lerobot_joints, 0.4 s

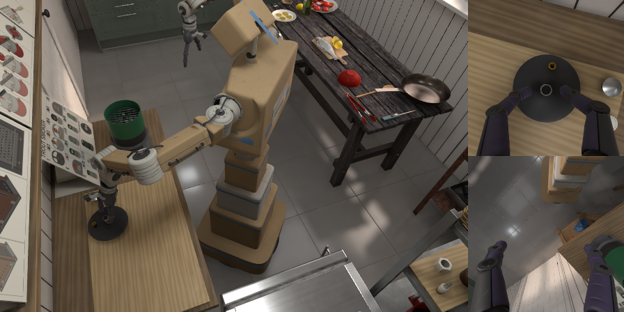R joints 133 18 -107 97 -83 39 75, 371 -174 1237, 0 0 -100, 0 100 0, 126, tips 0 -74 146, 0 74 147. L joints 99 71 -121 87 -62 -17 -104, 381 610 979, 18 32 -93, 87 -49 0, 46, tips 0 31 146, 0 -31 146. Torso joints 628. Base. Camera -332 1029 2148, 24 -60 -77, -92 -39 2
{"right_j1.pos": 132.7, "right_j2.pos": 18.0, "right_j3.pos": -106.9, "right_j4.pos": 96.8, "right_j5.pos": -83.3, "right_j6.pos": 39.4, "right_j7.pos": 75.0, "right_grip.pos": 100, "right_thumb_x.pos": 0.0, "right_thumb_y.pos": -74.4, "right_thumb_z.pos": 146.1, "right_index_x.pos": 0.0, "right_index_y.pos": 73.6, "right_index_z.pos": 146.7, "left_j1.pos": 99.0, "left_j2.pos": 70.7, "left_j3.pos": -121.3, "left_j4.pos": 86.9, "left_j5.pos": -61.8, "left_j6.pos": -17.4, "left_j7.pos": -103.9, "left_grip.pos": 36, "left_thumb_x.pos": 0.0, "left_thumb_y.pos": 31.5, "left_thumb_z.pos": 145.8, "left_index_x.pos": 0.0, "left_index_y.pos": -31.2, "left_index_z.pos": 146.0, "t1.pos": 627.5, "forward.pos": 0.0, "left.pos": 0.0, "turn_left.pos": 0.0}

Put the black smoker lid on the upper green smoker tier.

{"right_j1.pos": 132.7, "right_j2.pos": 18.0, "right_j3.pos": -106.9, "right_j4.pos": 96.8, "right_j5.pos": -83.3, "right_j6.pos": 39.4, "right_j7.pos": 75.1, "right_grip.pos": 100, "right_thumb_x.pos": 0.0, "right_thumb_y.pos": -74.4, "right_thumb_z.pos": 146.1, "right_index_x.pos": 0.0, "right_index_y.pos": 73.6, "right_index_z.pos": 146.8, "left_j1.pos": 95.1, "left_j2.pos": 69.3, "left_j3.pos": -121.9, "left_j4.pos": 84.8, "left_j5.pos": -57.5, "left_j6.pos": -17.3, "left_j7.pos": -104.1, "left_grip.pos": 14, "left_thumb_x.pos": 0.0, "left_thumb_y.pos": 14.3, "left_thumb_z.pos": 145.9, "left_index_x.pos": 0.0, "left_index_y.pos": -15.8, "left_index_z.pos": 146.1, "t1.pos": 627.5, "forward.pos": -0.1, "left.pos": 0.0, "turn_left.pos": 0.0}
